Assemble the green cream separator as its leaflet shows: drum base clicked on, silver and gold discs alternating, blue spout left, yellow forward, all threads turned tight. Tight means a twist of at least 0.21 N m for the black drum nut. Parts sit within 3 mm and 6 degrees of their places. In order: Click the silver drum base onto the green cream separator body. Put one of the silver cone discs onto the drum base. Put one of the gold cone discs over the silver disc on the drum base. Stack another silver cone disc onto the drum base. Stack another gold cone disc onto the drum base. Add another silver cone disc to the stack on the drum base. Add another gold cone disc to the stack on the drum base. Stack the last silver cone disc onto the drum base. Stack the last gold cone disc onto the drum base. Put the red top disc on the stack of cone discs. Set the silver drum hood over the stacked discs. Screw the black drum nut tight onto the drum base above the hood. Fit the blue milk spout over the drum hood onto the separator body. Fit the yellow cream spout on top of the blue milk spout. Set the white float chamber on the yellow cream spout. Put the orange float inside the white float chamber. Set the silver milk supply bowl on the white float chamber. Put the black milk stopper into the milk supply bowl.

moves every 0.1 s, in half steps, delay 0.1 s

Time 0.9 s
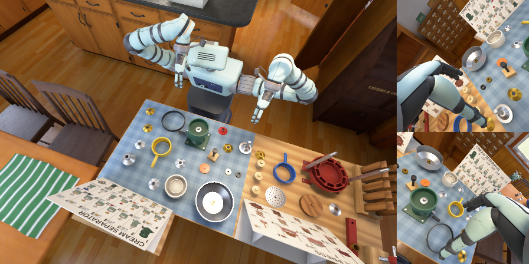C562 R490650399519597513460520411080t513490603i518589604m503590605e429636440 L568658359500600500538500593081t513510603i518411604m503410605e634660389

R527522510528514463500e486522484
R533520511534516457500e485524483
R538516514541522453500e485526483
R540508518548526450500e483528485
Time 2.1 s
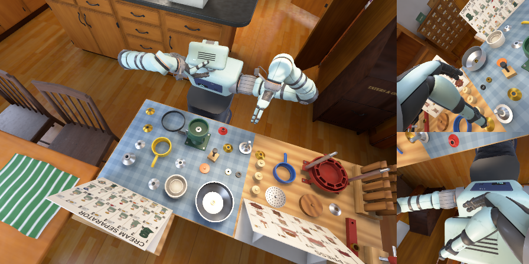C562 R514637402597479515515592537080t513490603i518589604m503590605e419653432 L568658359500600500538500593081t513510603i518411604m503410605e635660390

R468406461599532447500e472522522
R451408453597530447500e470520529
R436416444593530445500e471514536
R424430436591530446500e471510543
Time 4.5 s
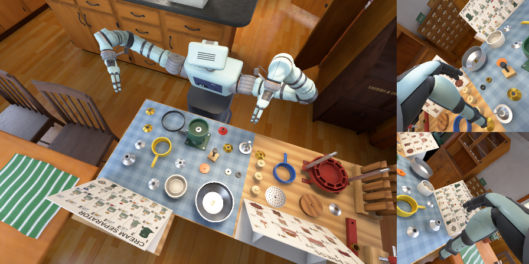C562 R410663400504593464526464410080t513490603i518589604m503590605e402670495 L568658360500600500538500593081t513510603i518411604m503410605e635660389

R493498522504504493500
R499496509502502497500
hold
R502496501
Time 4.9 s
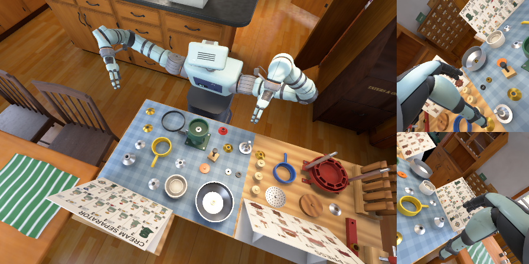C562 R409663403508594467521466408080t513490603i518589604m503590605e403671499 L568658360500600500538500593081t513510603i518411604m503410605e634660389

hold
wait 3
R502494504
hold
hold
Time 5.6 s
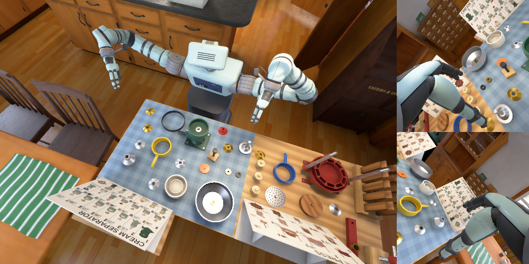C562 R409663404508594467521466408080t513490603i518589604m503590605e403671499 L568658360500600500538500593081t513510603i518411604m503410605e634660389

hold
B499506501
B495519504
B491533508
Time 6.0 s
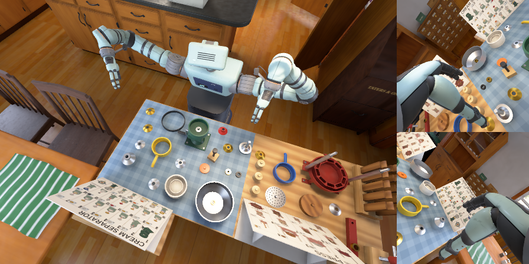C562 R410663403508594467521466408080t513490603i518589604m503590605e404671498 L569658360501600500537500593081t513510603i518411604m503410605e635660389

B489544510
B488549511
R504496500 B488546511
B491536509
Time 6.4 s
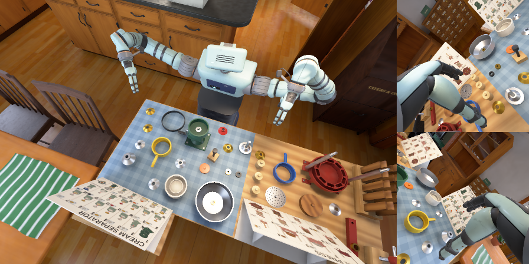C562 R435662396508594467524466409080t513490603i518589604m503590605e421671492 L595658358499600500534500594081t513510603i518411604m503410605e656661390

B495521505
hold
hold
R493500503
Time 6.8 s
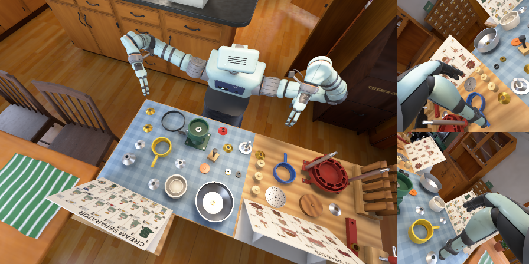C562 R443663394509594467525466409080t513490603i518589604m503590605e432671489 L604658357500600500533500594081t513510603i518411604m503410605e668660390

hold
hold
hold
hold
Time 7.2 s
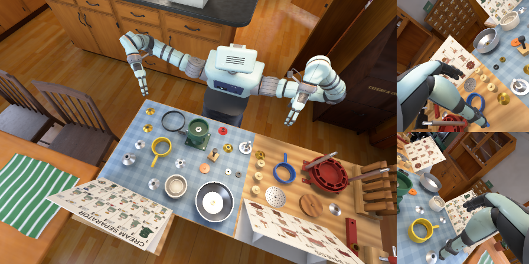C562 R443663394509594467525466409080t513490603i518589604m503590605e432671489 L603658357500600500533500594081t513510603i518411604m503410605e668660390

hold
hold
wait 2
Li501500500
Lm501500500
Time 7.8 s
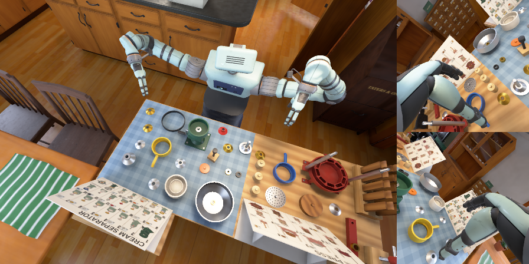C562 R442663394509594467525466409080t513490603i518589604m503590605e432671489 L603658357500600500533500594081t513510603i519411604m504410605e668660390

Li502500500
Lm502500500
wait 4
L487526499500514500500t500496501i500508501m500505500
L470554495500528500500t500490501i500513501m500511500
L467564493500534500500t500489501i500514501m500512500
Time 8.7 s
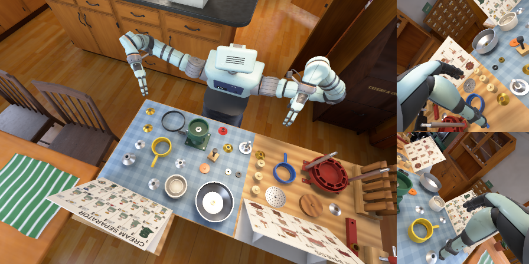C562 R442663394509594467525466409080t513490603i518589604m503590605e432671489 L602660357500600500537500593081t513510604i520413605m506411605e669661390

L467564493500536500500t500487500i500511500m500512500
L464564494499536502500t500489500i500511500m500512500
L464566494499536502500t500489500i500511500m500512500
L464566494499536502500t500487500i500511500m500512500
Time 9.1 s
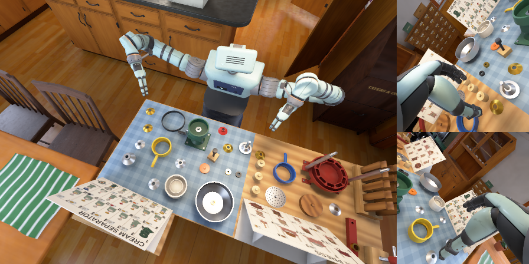C562 R442663394509594467525466409080t513490603i518589604m503590605e432671489 L594675355500600500560500580055t513495605i520429606m505426605e671666391

L465566492502536501500t500489500i500505500m500510500
L465566492502536501500t500492500i500505500m500505500
L464566494499536502500t500497500m500504500
L464564494499536502500t500498499i500503499m500502499
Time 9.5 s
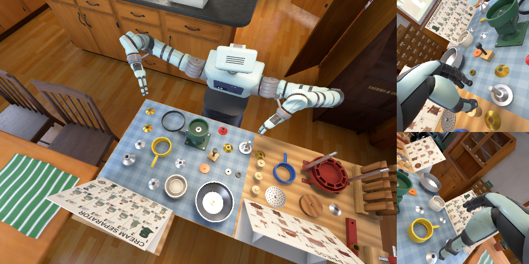C562 R442663394509594467525466409080t513490603i518589604m503590605e432671489 L586690353500600500579499561031t513483605i520439606m505439605e671668390

L465564495500534500500t501486497i499508498m500509498
L474566496500528500500t500499500i501500500m500501500
L483564497499520502500i500498501m500499501
L493538500499510502500
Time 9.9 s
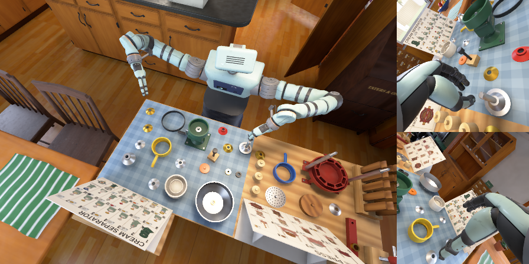C562 R442663394509594467525466409080t513490603i518589604m503590605e432671489 L578705352501600500592499539017t513475603i519445604m505445604e668668385

L499512502
L501498503
hold
hold
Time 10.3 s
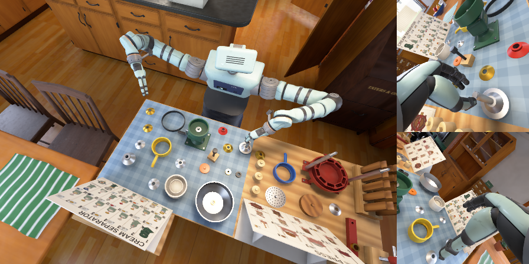C562 R442663394509594467525466409080t513490603i518589604m503590605e432671489 L577711351500600500594500535026t513480604i520441606m505441605e668669384

hold
L503496502
L503494502
hold
hold
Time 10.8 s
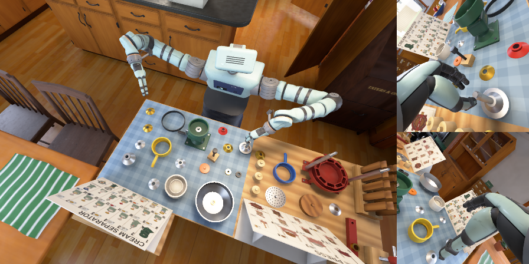C562 R442663394509594467525466409080t513490603i518589604m503590605e432671489 L577710351500600500594500535026t513480604i520441606m505441605e668669384

hold
L499506502
L499518502
L500540500
L502558501
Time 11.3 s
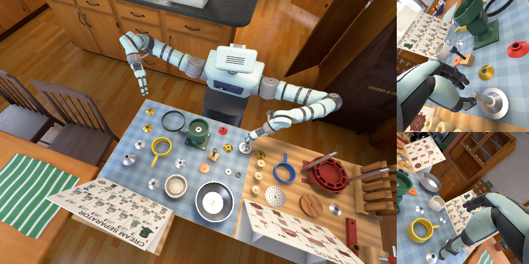C562 R442663394509594467525466409080t513490603i518589604m503590605e432671489 L577713351500600500594500535026t513480604i520441606m505441605e668670384

L502562501
L502554501
L502542501500500500500
L501532503
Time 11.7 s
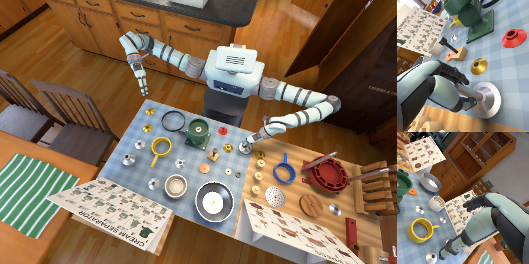C562 R442663394509594467525466409080t513490603i518589604m503590605e432671489 L577726351500600500594500535026t513480604i520441606m505441605e668672383

L501520503
L502512501
L502504501
hold
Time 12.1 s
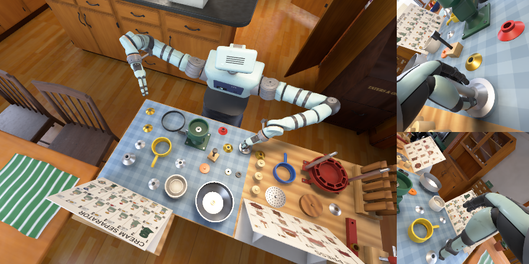C562 R442663394509594467525466409080t513490603i518589604m503590605e432671489 L577731351500600500594500535026t513480604i520441606m505441605e667673382

hold
Lt500495500i500506500m500505500
hold
Lt500495500i500507500m500506500
Lt500496500i500507500m500506500
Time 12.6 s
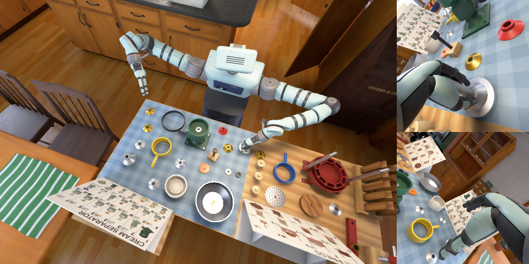C562 R442663394509594467525466409080t513490603i518589604m503590605e432671489 L577732351500600500594500535020t513477605i520445606m505445606e667673382

Lt500496500i500507500m500506500
Lt499500500i500507500m500506500
Lt500501500i500502499m500506500
Lt500497499i500504498m500501499
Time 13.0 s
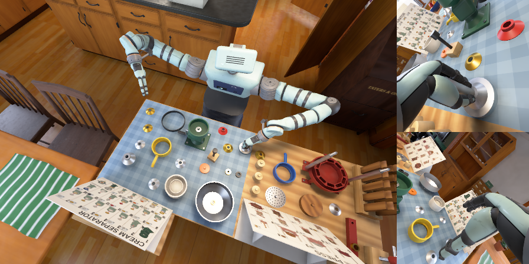C562 R442663394509594467525466409080t513490603i518589604m503590605e432671489 L577732351500600500594500535011t513475605i520451607m505451606e667673382

Lt501489497i499506498m500502498
Lt502482495i499508498m499504497
L501492503t502482494i498509497m499506497
L501486503i498510496m499507497
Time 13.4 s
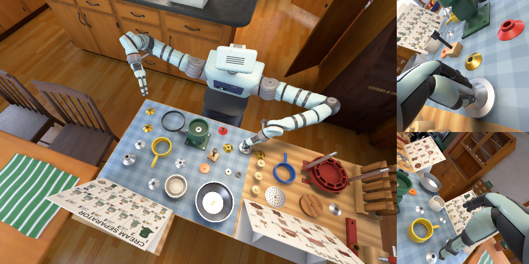C562 R442663394509594467525466409080t513490603i518589604m503590605e432671489 L577732351500600500594500535009t512474604i521452606m505452605e667673382

L501476503i497511496
L502464501t502484495
L489452503500498500500t502483494m500507496
L467442508500494500500i497512495
